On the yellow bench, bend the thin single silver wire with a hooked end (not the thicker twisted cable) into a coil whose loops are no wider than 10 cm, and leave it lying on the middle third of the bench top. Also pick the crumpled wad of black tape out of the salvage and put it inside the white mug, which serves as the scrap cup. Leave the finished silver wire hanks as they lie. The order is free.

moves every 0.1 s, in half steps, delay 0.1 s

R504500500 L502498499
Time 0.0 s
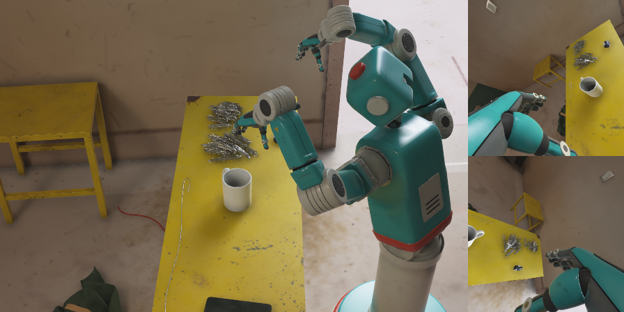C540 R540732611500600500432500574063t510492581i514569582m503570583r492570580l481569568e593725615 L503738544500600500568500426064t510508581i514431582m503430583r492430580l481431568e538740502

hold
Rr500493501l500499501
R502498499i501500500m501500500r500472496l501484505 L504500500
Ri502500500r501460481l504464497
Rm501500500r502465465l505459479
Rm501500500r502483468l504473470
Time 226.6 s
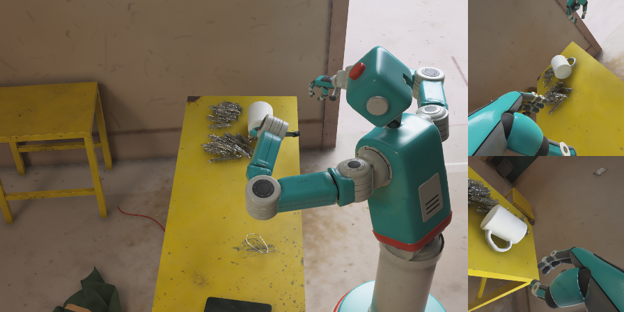C540 R548805671474595518423469555013t510520581i515543583m504544582r494527543l486526539e625777647 L509793597497599511530511405061t510504582i514434583m503434582r492434580l482435569e511771524

R420536480505470507500 L460494395503514501500
R429544487505474507500t499494501 L461494397503514501500
R445548493505478507500 L461494397503514501500
R462550499502480506500 L460494395503514501500e550492444
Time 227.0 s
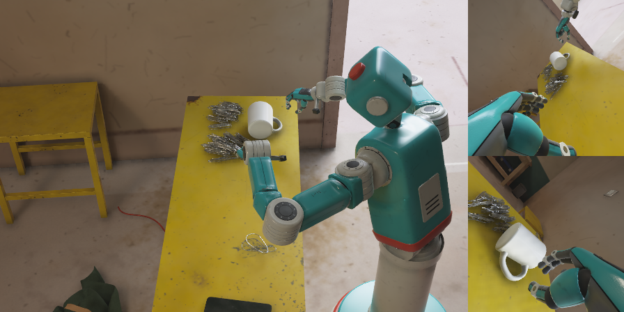C540 R534813669468593515416464540018t510517582i516545582m504545582r494527544l486526540e615781647 L501792579497599513521513403061t510504582i514434583m503434582r492434580l482435569e519768508

R477546501502484504500 L460494395503514501500
R484536504502490504500e469502494 L461494397503514501500
R493522503502494504500e477496497 L466494404503514501500
R498508501e486496497 L470494415503512501500
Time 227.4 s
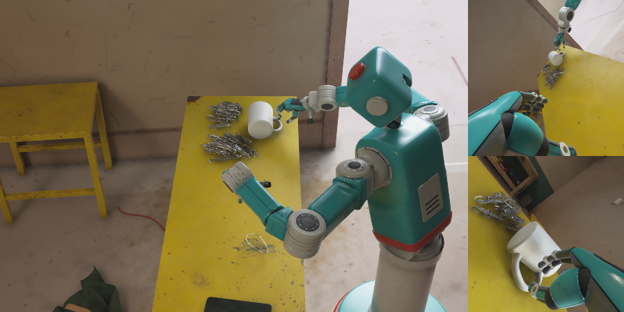C540 R528821669464592513413462531019t510517582i516545582m504545582r494527544l486526540e607783645 L493791557498599516512516402061t510504582i514434583m503434582r492434580l482435569e530767498

L474496428503510501500
L479496446501508502500
L487496464
L495498483500502500500
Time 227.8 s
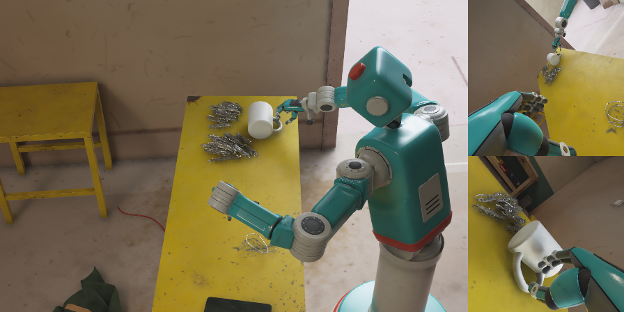C540 R528822669463592513413461530019t510517582i516545582m504545582r494527544l486526540e606783645 L487790543499598518506518402061t510504582i514434583m503434582r492434580l482435569e533767496

hold
hold
hold
hold
L503498503
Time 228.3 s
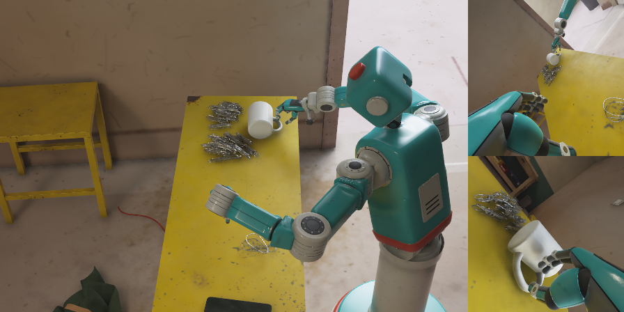C540 R528822669463592513413461530019t510517582i516545582m504545582r494527544l486526540e606783645 L487790542499598518505518402061t510504582i514434583m503434582r492434580l482435569e533767496

L504498505
hold
hold
hold
R501508497
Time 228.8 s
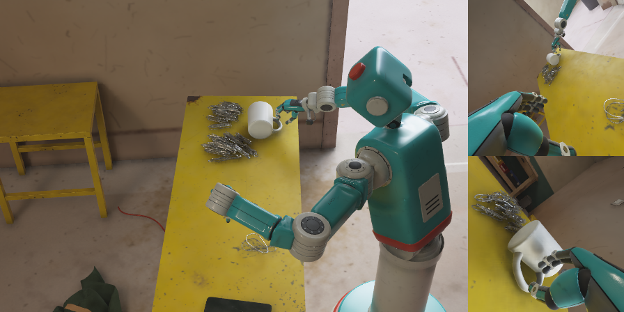C540 R528822669463592513413461530019t510517582i516545582m504545582r494527544l486526540e606783645 L487790543499598518505518402061t510504582i514434583m503434582r492434580l482435569e533767496

R497516499
R496522500
R496524500
R497522499
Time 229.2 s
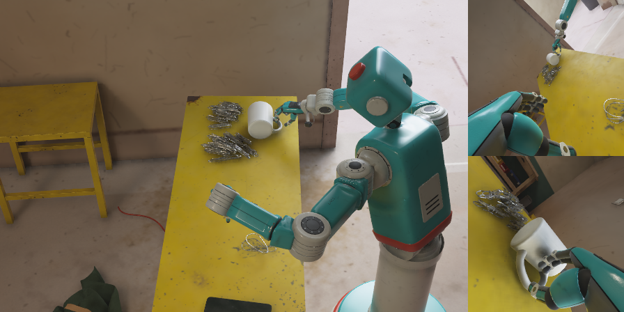C540 R527825670463592513413461530019t510517582i516545582m504545582r494527544l486526540e604784644 L487790543499598518505518402061t510504582i514434583m503434582r492434580l482435569e533767496

R497516499e478496494
R499510498e481492495
R501506497e486494497
R503504497
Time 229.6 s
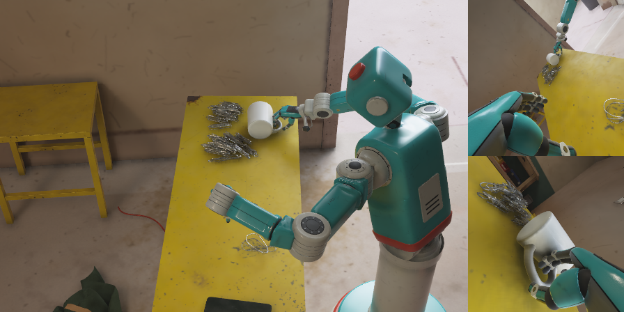C540 R526829670463592513413461530018t510517582i516545582m504545582r494527544l486526540e600784643 L487790543499598518505518402061t510504582i514434583m503434582r492434580l482435569e533767496

hold
R502498495
R502498495m500500501
hold
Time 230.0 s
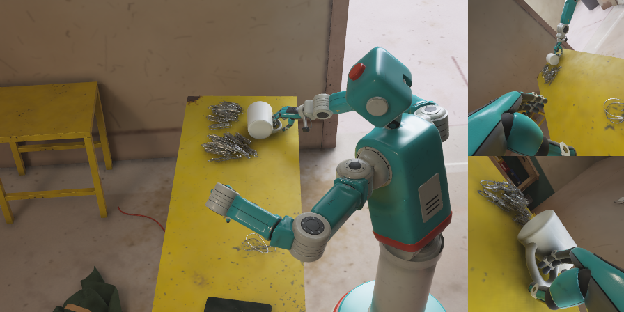C540 R526830671463592513413461530018t510517582i516545582m504545582r494527544l486526540e600783643 L487790543499598518505518402061t510504582i514434583m503434582r492434580l482435569e533767496

Rm500501501
Rt500503500i500498500m500496500
Rt500504500i500496500m500494499
Rt500504500
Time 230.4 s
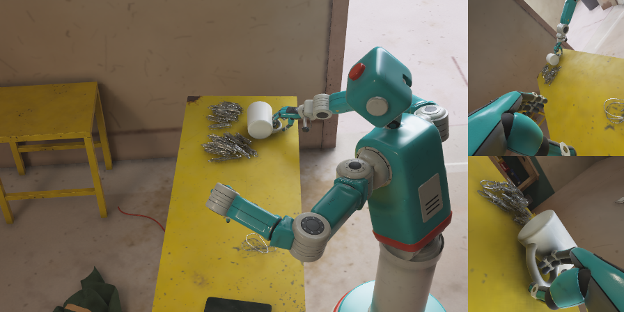C540 R525830671463592513413461530018t510517582i516545582m504545583r494527544l486526540e599783643 L487790543499598518505518402061t510504582i514434583m503434582r492434580l482435569e533767496

Rt500504500i500496500m500494500
Rt500502500i500496500
Rt500499500i500496500m500495500
Ri500496500
